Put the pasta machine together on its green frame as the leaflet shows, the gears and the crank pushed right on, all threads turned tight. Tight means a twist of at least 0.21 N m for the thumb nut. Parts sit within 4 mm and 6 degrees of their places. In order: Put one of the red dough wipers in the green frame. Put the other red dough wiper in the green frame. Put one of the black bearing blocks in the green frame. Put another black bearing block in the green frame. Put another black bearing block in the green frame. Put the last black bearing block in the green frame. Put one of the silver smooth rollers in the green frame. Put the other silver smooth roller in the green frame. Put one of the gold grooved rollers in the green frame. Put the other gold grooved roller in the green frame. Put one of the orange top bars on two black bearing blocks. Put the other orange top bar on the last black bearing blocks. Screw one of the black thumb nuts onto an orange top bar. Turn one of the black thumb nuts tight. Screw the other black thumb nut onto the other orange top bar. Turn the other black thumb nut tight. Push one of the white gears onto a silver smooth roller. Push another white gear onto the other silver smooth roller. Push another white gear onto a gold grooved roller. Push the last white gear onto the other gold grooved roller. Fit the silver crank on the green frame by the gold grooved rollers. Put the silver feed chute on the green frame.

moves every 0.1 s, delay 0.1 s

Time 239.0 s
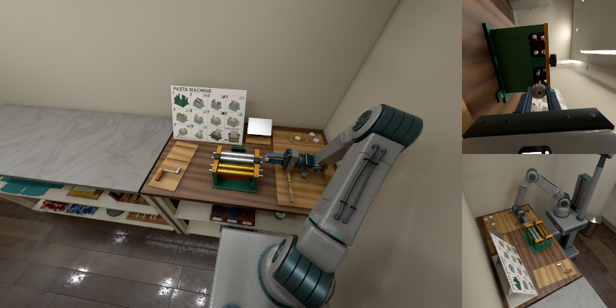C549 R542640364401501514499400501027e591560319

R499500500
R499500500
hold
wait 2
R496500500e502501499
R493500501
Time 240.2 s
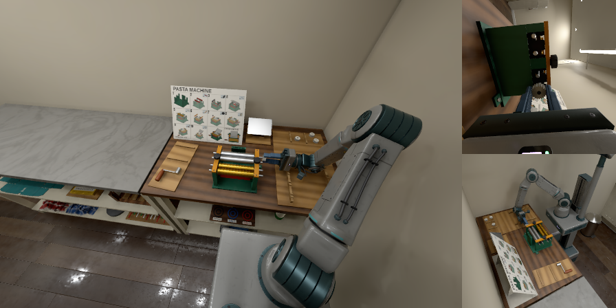C549 R539640364401500514500400501027e591560319

hold
hold
hold
R494500501
R489500501
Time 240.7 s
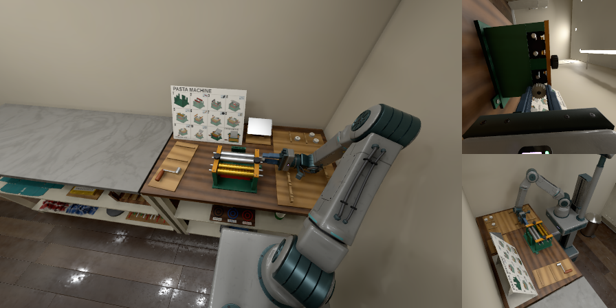C549 R537640364401500514500400501027e590560320

R489500501
R494500501
R497500501
hold
hold
R499500500500500500511
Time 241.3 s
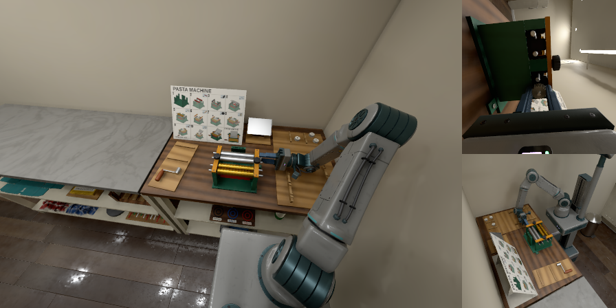C549 R534640365401500514500400500027e589560320

hold
hold
hold
hold
hold
R510500499
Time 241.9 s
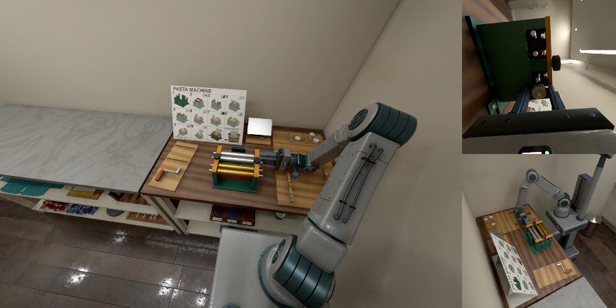C549 R534640364401500514500400500038e589560320

R520500499500499498500
R526500503501498492500
R526500509502497487500
R525500513502496483500
R526501514502495482500
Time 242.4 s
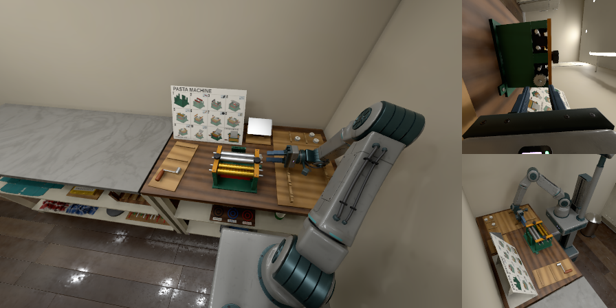C549 R545640367401513510487401499038e589558318

R526501515503495481500
R526502515503495481500
R528502516502495481500
R529502516502495481506
R530503517503495481500
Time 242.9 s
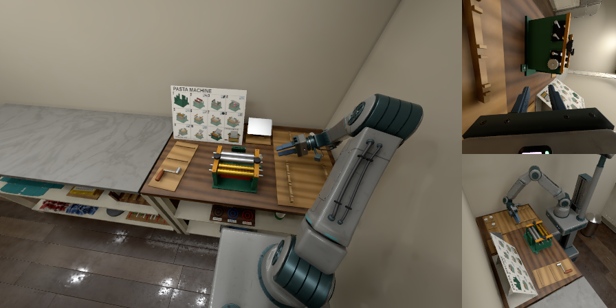C549 R559641375411546502454411492038e583553317

R531504518503495481500
R533506518502495481500
R534506519502496481500
R536507520503496481500
R537507521503495481500
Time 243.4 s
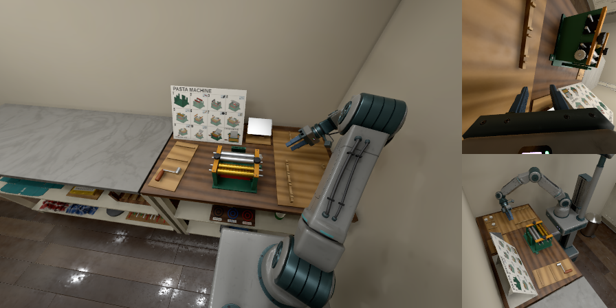C549 R579644385435576498426436482044e579554322

R538508522502495481500
R538508522502495481500
R540509523503495481500
R542509524503495481500
R545509525503495481500
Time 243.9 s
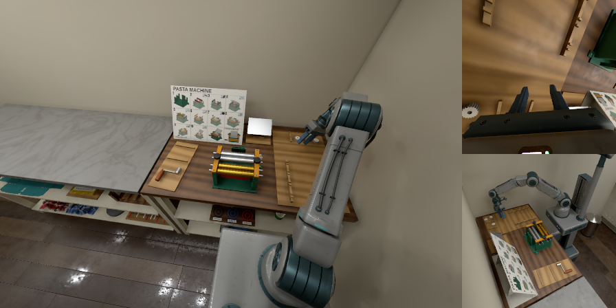C549 R600649397465594497411465472044e577563330

R546509527503495481500
R547509527502496482500
R545508526502496484500
R536507521502497487500
R526505515502498491500
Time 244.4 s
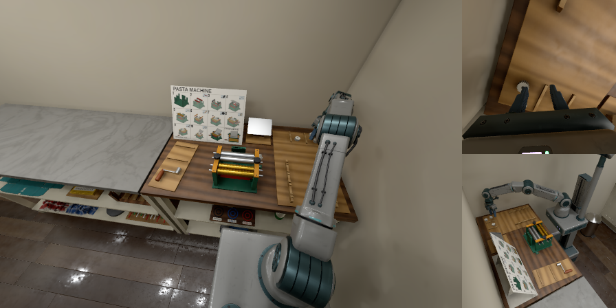C549 R622652410492600498407492464044e580577337

R515503509501499495500
R509502504501499497500
R504501502
hold
hold
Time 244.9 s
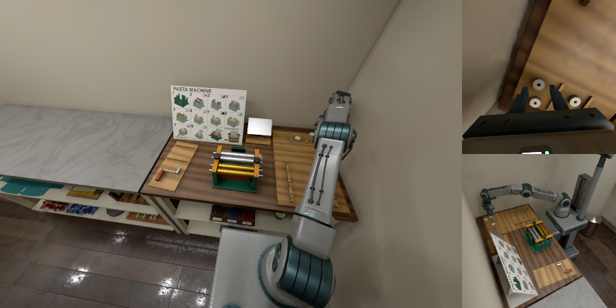C549 R628654413500600500407500462044e582585339

hold
hold
R500506500
R500513500
R500516500
R500514501
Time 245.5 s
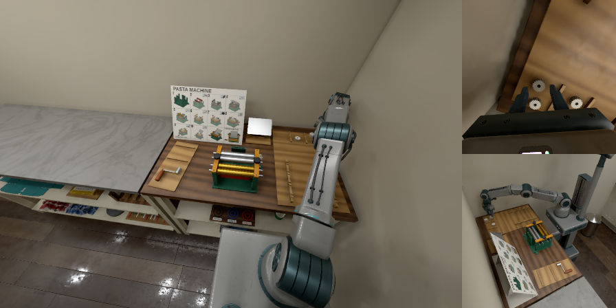C549 R628656413500600500407500463044e582586339

R500512500
R500510500
R500507500
R500504500
hold
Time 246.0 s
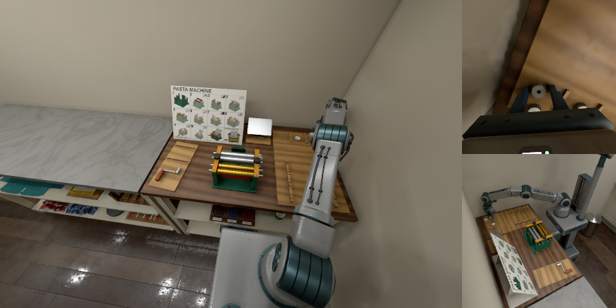C549 R628662414500600500407500462044e582588340

hold
R500499500500500500460
R500500500500500500460
R500500500500500500460
R500500500500500500490
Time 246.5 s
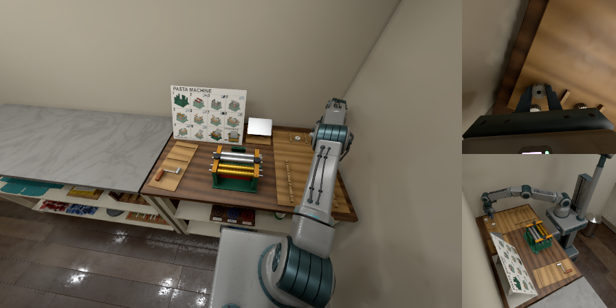C549 R628663414500600500407500462027e582588340

R500500500500500500490
R500500500500500500490
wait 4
R495492496499501502500
R487484491499501504500
R473480482499503509500
R462480474497504513500
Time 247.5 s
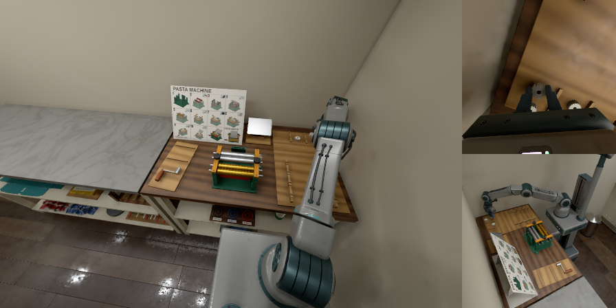C549 R624659411495600499407496464027e581584339

R455481469496505516500
R453482467496506518500
R453483468496506519500
R456484469496506519500
R458487470496506519500
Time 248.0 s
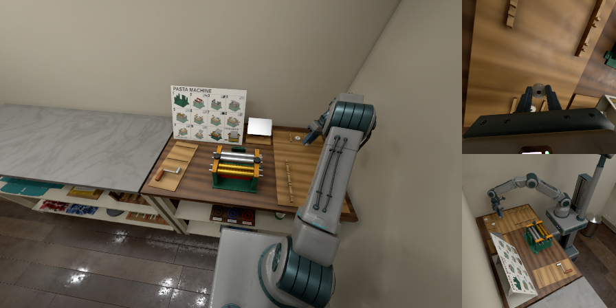C549 R601649395466594496410466474027e577563330

R461489471496506519500
R463490474496506519500
R465492476496506519500e507489486
R466494477496506519500e509492487
R468495478496506518500
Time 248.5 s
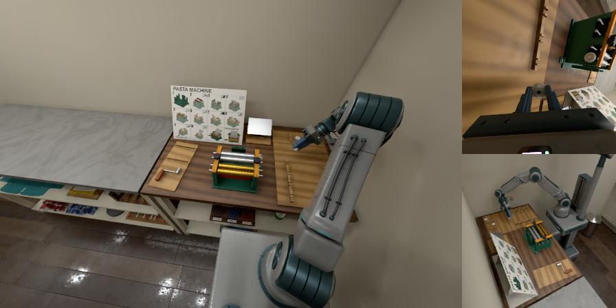C549 R581644381436577495424436487027e577553321

R469495480496506518500
R469496481496506519500
R470497482496506519500
R472498482496506518500
R472498482496506518500
